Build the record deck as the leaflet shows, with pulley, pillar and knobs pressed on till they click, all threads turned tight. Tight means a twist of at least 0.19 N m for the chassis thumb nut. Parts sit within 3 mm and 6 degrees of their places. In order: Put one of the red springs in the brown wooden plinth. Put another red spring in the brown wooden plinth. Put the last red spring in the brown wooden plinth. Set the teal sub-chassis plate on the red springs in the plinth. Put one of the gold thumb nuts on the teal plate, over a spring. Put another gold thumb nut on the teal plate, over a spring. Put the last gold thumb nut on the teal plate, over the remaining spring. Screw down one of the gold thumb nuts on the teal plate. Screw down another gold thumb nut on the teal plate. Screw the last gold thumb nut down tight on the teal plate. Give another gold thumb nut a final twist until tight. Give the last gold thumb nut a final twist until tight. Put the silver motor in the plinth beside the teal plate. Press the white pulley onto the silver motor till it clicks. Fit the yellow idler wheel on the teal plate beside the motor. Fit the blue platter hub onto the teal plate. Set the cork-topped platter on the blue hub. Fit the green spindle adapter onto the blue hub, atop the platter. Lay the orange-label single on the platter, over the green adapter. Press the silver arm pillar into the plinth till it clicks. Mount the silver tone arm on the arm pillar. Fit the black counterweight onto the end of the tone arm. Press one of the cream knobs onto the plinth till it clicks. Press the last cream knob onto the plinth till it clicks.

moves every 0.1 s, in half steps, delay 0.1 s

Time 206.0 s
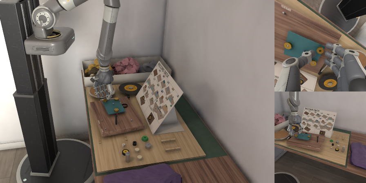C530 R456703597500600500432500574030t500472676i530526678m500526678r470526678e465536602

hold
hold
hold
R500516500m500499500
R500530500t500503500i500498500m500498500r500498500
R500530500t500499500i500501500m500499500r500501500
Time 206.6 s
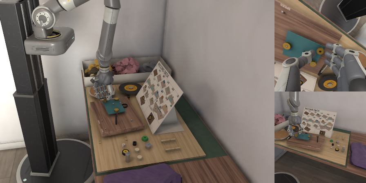C530 R456705597500600500432500573030t500472676i530526678m500526678r470526678e466537602

R500520500t500503500i500499500m500499500r500499500
Rt500500501
R500502500
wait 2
Rt500505499i500496500m500496500r500496500
Ri500495500
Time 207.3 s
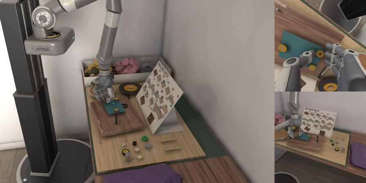C530 R456709598500600500432500573028t500473676i530525678m500524678r470525678e468542603

Rt500502499i500499500m500499500r500499500
Rt500503499m500499500
Rt500506498i500500499m500498499r500499499
Rt500508497i500498499m500496498r500498499
R500500500500508500500
R500500500500546500500t500507498i500498500m500496499r500498500
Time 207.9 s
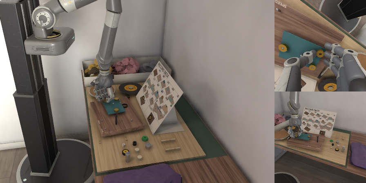C530 R457709597500600500432500573023t500476676i530522677m500523678r470521677e468542603

R500498500500586500500m500495499
R500498500500604500500
R500500502500608500500i500499500
R500500502500608500500m500494498r500499500
R500498502500606500500t500507498e496500454
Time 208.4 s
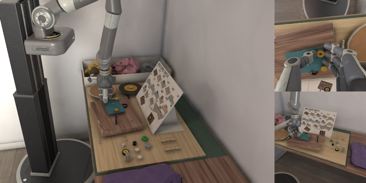C530 R457709597500600500501500600022t500477675i530520677m500523678r470520677e468542595

R500498502500606500500
R500500502500606500500m500495499
R502500502500606500500
R502498502500606498500
R502498500500606498500e488510435
